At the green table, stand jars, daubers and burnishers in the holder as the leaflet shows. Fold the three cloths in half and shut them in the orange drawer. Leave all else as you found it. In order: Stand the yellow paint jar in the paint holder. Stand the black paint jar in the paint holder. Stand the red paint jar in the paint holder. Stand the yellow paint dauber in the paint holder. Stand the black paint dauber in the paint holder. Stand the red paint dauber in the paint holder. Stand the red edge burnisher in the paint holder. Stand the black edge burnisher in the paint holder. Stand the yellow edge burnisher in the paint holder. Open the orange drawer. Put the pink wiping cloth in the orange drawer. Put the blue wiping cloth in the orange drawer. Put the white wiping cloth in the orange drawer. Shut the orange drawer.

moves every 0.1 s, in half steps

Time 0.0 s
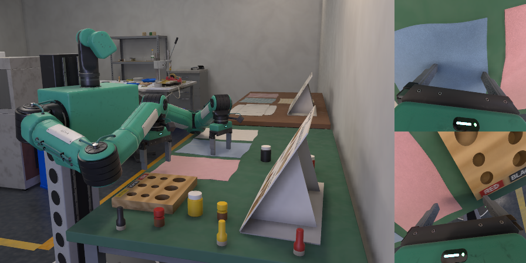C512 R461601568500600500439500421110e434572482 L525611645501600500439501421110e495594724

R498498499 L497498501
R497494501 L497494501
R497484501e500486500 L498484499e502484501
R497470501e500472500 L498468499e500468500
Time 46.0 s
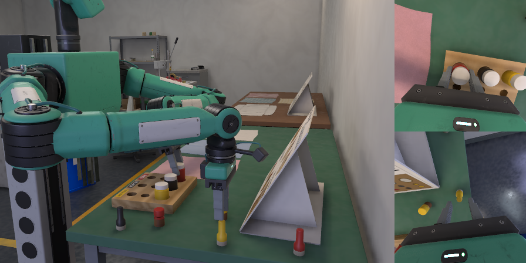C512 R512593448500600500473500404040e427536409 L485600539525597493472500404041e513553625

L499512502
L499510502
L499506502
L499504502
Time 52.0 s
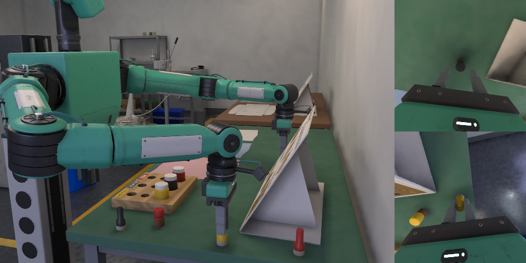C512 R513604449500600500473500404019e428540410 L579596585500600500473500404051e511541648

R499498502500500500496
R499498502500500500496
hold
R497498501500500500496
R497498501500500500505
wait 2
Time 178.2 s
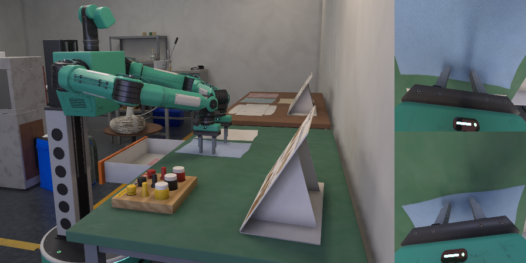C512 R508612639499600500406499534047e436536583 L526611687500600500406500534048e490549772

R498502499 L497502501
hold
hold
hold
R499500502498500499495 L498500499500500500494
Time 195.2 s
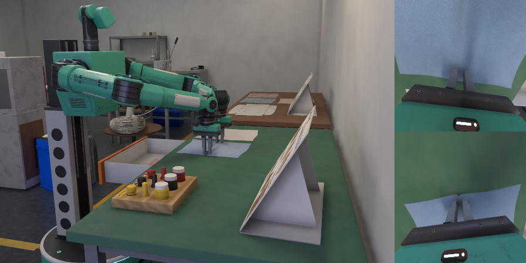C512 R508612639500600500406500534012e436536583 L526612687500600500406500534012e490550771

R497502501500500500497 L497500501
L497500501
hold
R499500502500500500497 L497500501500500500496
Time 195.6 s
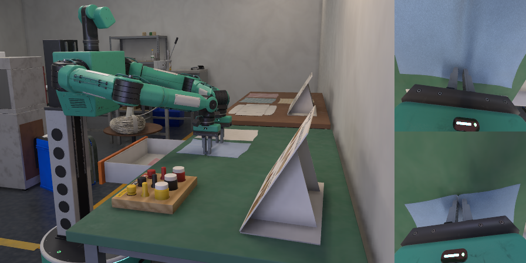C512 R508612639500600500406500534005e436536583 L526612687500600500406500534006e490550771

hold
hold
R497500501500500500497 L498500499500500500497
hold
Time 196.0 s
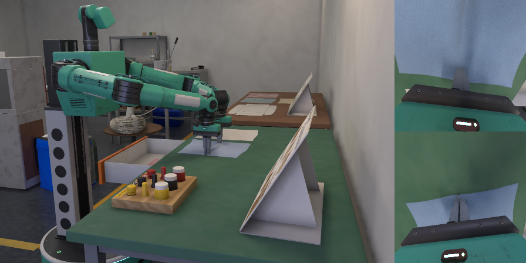C512 R508612639500600500406500534002e436536583 L526612687500600500406500534000e490550771

hold
hold
hold
R500500500500500500504
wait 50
L499496502
L499492502500500500525
L500490500
L498490499498500499540
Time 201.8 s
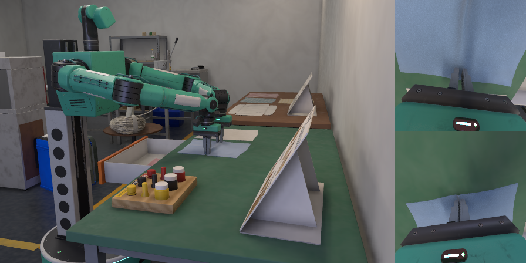C512 R508612639499600500406499534002e436536583 L526611687500600500406500534019e490549771

L498492499498500499529
L499494502500500500500
hold
hold
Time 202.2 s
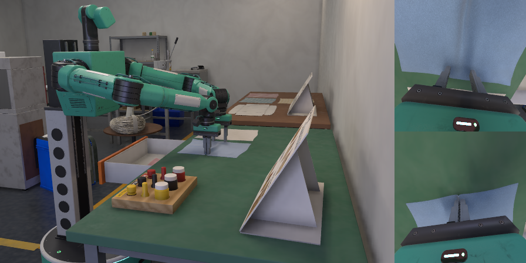C512 R508612639500600500406499534002e436536583 L526610687500600500406500534048e490549772

L497500501
L497502501
L498506499
L500508500
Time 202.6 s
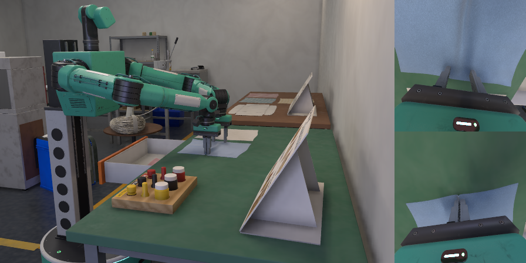C512 R508612639500600500406500534002e436536583 L526611687500600500406500534048e490549772

L497508501
L497506501
hold
hold
L497504501
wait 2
L497504501500500500494
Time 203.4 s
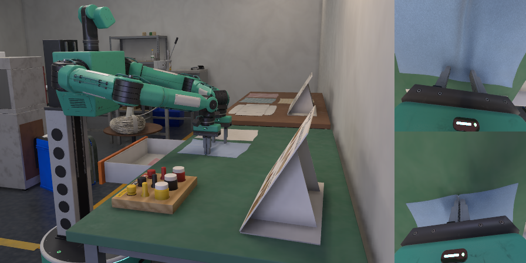C512 R508612639500600500406500534002e436536583 L526612687500600500406500534048e490550771

hold
hold
L500504500500500500497
hold
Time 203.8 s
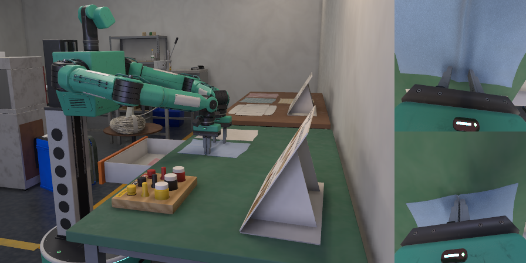C512 R508612639500600500406500534002e436536583 L526612687500600500406500534040e490550771

hold
L497504501500500500494
hold
L497504501500500500497
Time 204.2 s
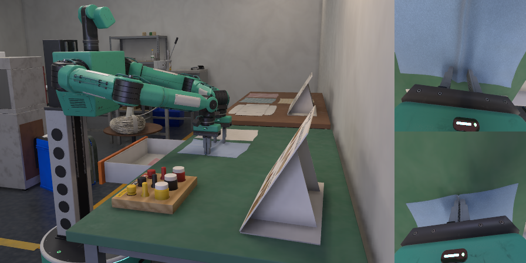C512 R508612639500600500406500534002e436536583 L526612687500600500406500534032e490550771

hold
L497504501500500500494
hold
L499504502499500502497
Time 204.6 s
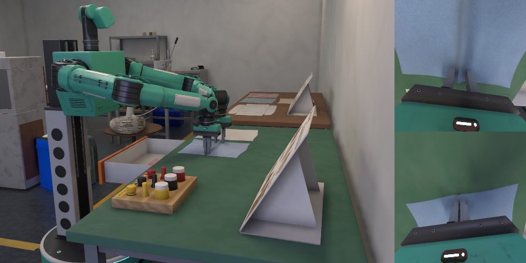C512 R508612639500600500406500534002e436536583 L526612687500600500406500534023e490550771

hold
hold
hold
L497504501500500500494
hold
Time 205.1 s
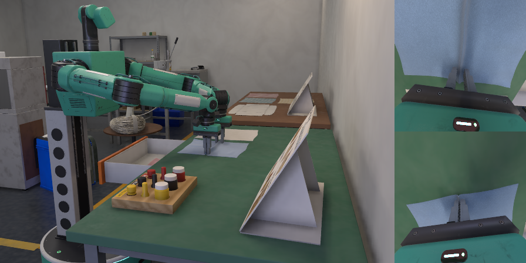C512 R508612639500600500406500534002e436536583 L526612687500600500406500534018e490550771

L497504501500500500497
hold
L497504501500500500495
hold
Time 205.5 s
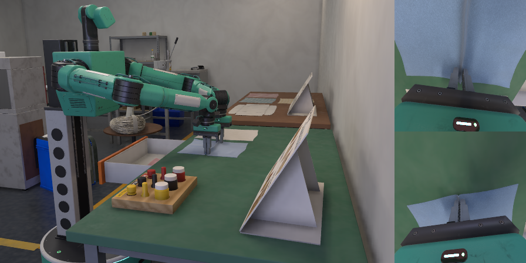C512 R508612639500600500406500534002e436536583 L526612687500600500406500534011e490550771

L499504502500500500497
hold
L497504501500498500503
hold
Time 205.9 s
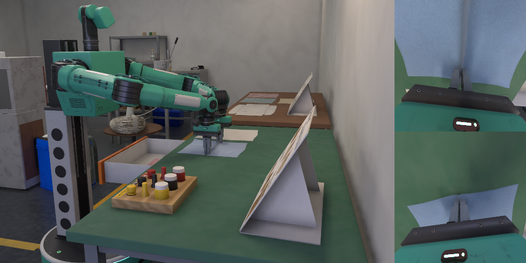C512 R508612639500600500406500534002e436536583 L526612687500600500406500534007e490550771

L497504501500500500497
hold
hold
hold
hold
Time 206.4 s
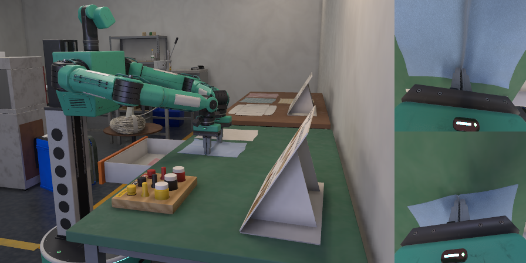C512 R508612639500600500406500534002e436536583 L526612687500600500406500534002e490550771

L499504502499500502497
hold
L497504501500500500500
L497504501500500500504
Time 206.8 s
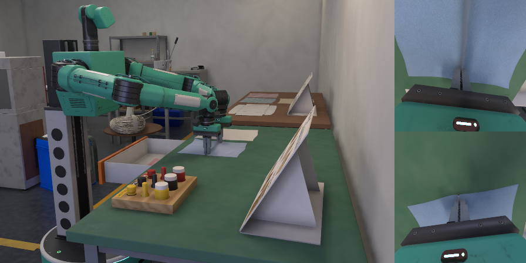C512 R508612639500600500406500534002e436536583 L526612687500600500406500534002e490550771

L499502502
R497496501 L499498502
R497490501 L499494502
R499484502 L497486501
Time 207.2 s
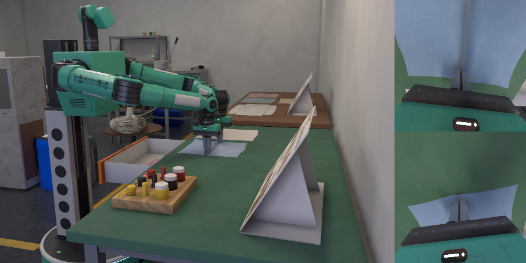C512 R508611639500600500406500534002e436536583 L526612687500600500406500534002e490550772

R499476502 L497478501
R497468501 L497470501
R497462501 L499464502
R497456501 L499458502
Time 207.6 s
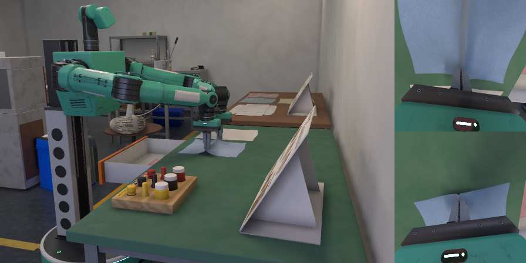C512 R508606639500600500406500534002e435533582 L526606687500600500406500534002e490548772

R499450502 L499454502
R497446501 L497450501e505472499
R497440501 L497444501
R497438501 L497440501
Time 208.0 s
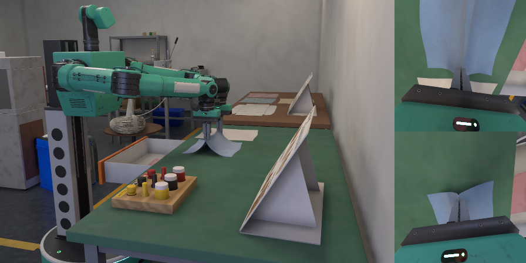C512 R508595639500600500406500534002e435528582 L526596687500600500406500534002e492542773

R499436502 L497440501
R500438500 L499440502
R497438501 L499440502
R496438502e503466507 L497438501
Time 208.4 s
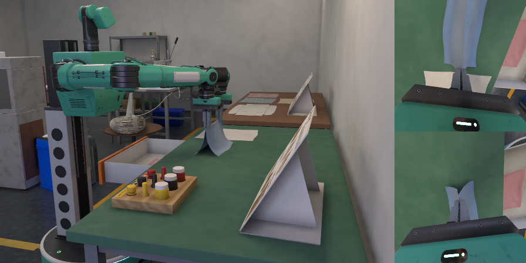C512 R508582639500600500406500534002e435522581 L526584687500600499406500534002e492537773

R491442504 L493442500501500498500e502472497
R482450510 L487450506e502472501
R469460516500498500500 L478456513
R458472524 L466468517502498501500
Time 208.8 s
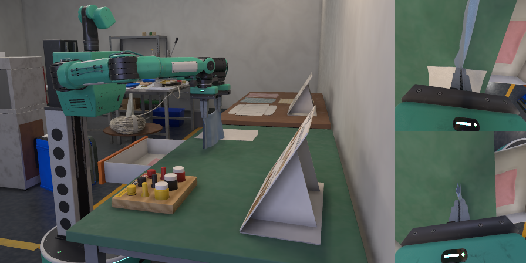C512 R505572641500600500406500534002e433515581 L524573688500600500406500534002e493531774

R447482529500496500500 L454476522
R438492533 L443486529500498500500
R432496536499496502500 L435494533500498500500
R427498540 L432498536500496500500
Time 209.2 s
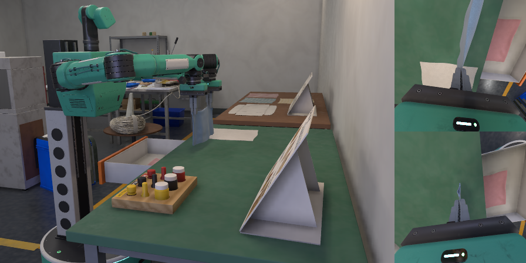C512 R493569647500600500405500531002e430514578 L513570693501600500405501532002e492531781

R427500540500496500500 L429498537
R428500538 L429498537501496503500e491504541
R429500537 L429500537e491502539
R433504534500498500500 L430502535e491502534
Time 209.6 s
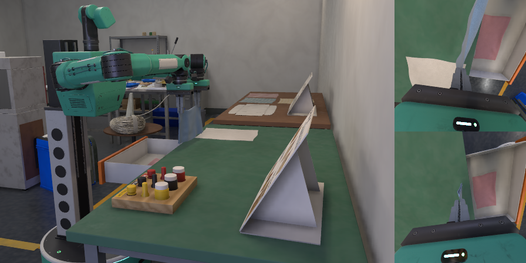C512 R478570655500600499405501530002e429513576 L499570701500600500405500530002e490532790

R438512533499496502500 L431504533500498500500
R447518529 L436506532
R458524524502498501500 L445512530502498501500
R466534517 L452520525
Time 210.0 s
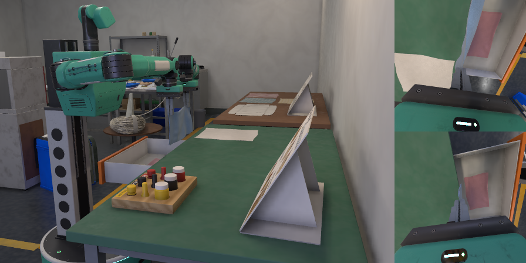C512 R467573661500600499404500528002e429514576 L485571707501600500404501529002e488533797

R475544511 L461528518
R485552505 L469536512
R493556503 L480544509
R497558501 L489550507
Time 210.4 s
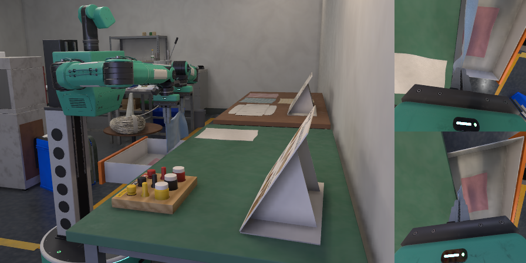C512 R464584662500600500404500528002e430520576 L479579710500600501404500529002e486538800

R497558501 L493552503498498499500
R498556499 L496554500
R498552499e505522503 L498556499500500500500
R498542499e502518504 L498554499e495524504
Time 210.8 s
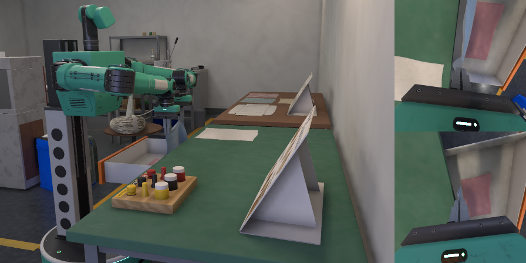C512 R464596663500600500404500528002e431526577 L479591710500600501404500528002e485544801

R498530499 L497548501
R497520501 L498538499498500499500
R498512499 L497530501
L498518499
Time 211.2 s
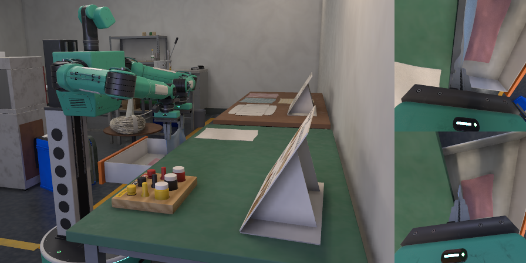C512 R464601662500600500404500528002e431529577 L479600710500600500404500528002e484548802

L498510499
hold
hold
R497498501
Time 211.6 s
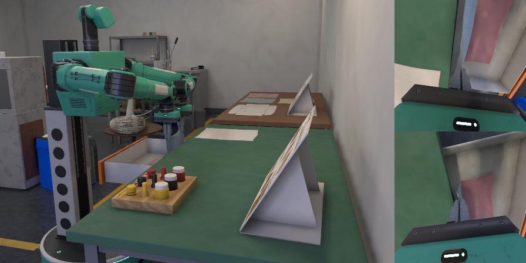C512 R464601662500600500404500528002e431529577 L479601710500600500404500528002e483549802

hold
hold
hold
R496502500 L497502501
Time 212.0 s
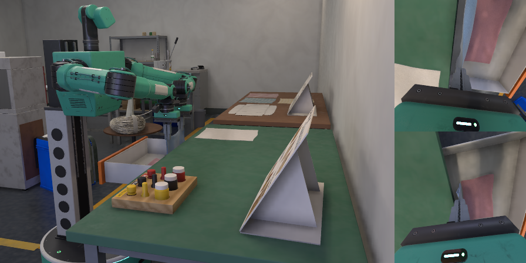C512 R464601662500600500404500528002e431529577 L479601710500600500404500528002e483549802

R495504501 L495504501
R491510504 L491510504
R488514504 L488514504
R484520504 L482520506
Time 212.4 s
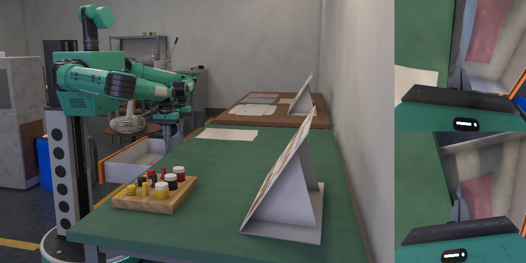C512 R462604663500600500404500528002e431531577 L477604711500600500404500528002e483550802

R481524505499500497500 L478524505
R475528506 L475528506498500499500
R473530507499500497500 L474530508498500496500
R472532509499500497500 L472532509
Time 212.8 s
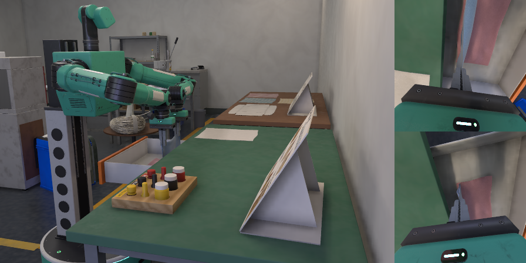C512 R458610664501600499404501528002e431534577 L473610712501600500404502528002e481553804

R469532509499500497500 L469532509499498497500
R466534510498500496500 L466532510498500496500
R465534512499500495500 L464532509499500495500
R462534512499500495500 L463534511499500495500
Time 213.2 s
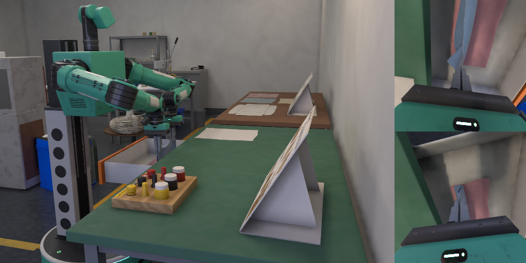C512 R452616666504600498404504528002e431540579 L467616714504600499404504528002e479558805

R463534511 L464532509
R463534511500500496500e502522508 L463534511498500496500
R464536509499500495500 L464534509498500496500
R464534509499500495500 L463534511499500495500
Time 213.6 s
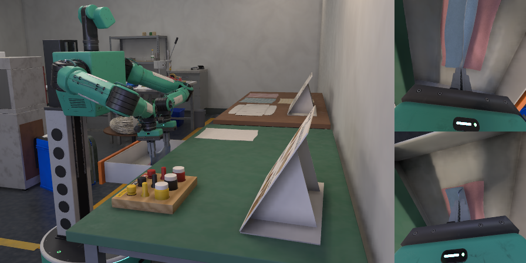C512 R444624668508600498404508528002e431545580 L459625716507600498404508528002e476563807

R463534511498500496500 L463532511e490520501
R463534511498500496500 L463532511499500495500e490518501
R463536511499500495500 L464534509
R464534509 L464532509498500496500
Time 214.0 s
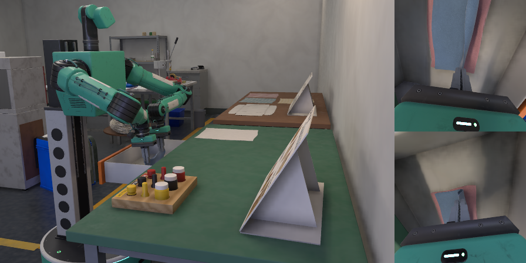C512 R437632670511599496405511528002e432552583 L452632718511599497405511528002e474568807

R464532509500500496500 L464532509498500496500
R466528510499500495500 L469528509499500495500
R469526509 L470524507
R474520508499500497500 L474518508499498497500
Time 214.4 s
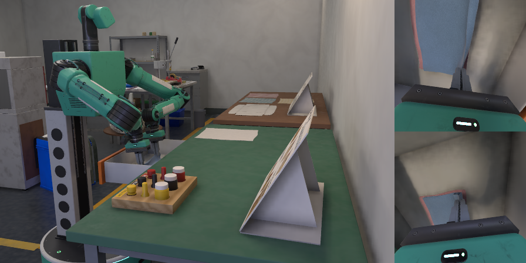C512 R430638672514599496405514528002e431559586 L445638720513599496405514528002e471573807

R479514504499500497500 L480512506499498497500
R486506503 L486506503499500497500
R491504504 L490504501
hold
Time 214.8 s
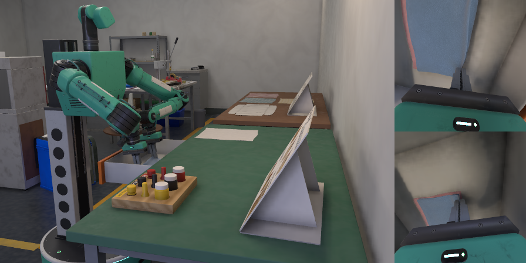C512 R427641673515599496405516528002e430562587 L442640721515599496405515528002e469575807

hold
R498498499
hold
R498498499498500499515 L499498502500500500514
R497498501498500499508 L497498501500500500508
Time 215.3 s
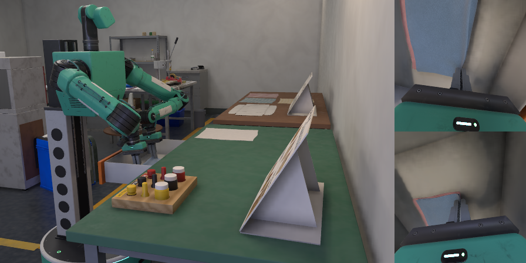C512 R427641673515599496405515528004e430562587 L442641721515599496405515528002e469575807

R496498502500500500505 L497498501500500500514
R495498501 L496498500
R496498500500500500514 L495496501500500500516
R496496500 L495496501
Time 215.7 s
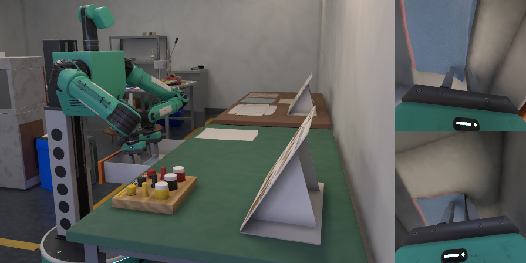C512 R426640673515599495405516528030e430563587 L441640721514599496405515528030e469575807

R495496501500500500508 L495496501498500499508
R495494501 L495494501
R497494501 L497494501
hold
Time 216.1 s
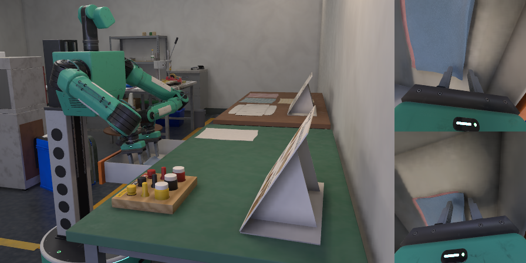C512 R425640674515599495405516528038e431563587 L440639722515599495405516528038e469575808

L498498499
hold
hold
R497494501 L497496501502500501500
R497490501 L497490501
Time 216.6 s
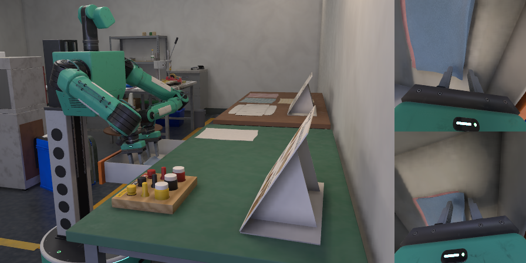C512 R425639674515599495405516528038e431562587 L440639722514599495405515528038e469575808

R497486501502500501500 L500484500502500501500
R498480499502500504500 L500480500502500501504
R501470498502500504500e507472492 L500470500502500504500
R504462498501498505503e508466491 L503462499503500507500
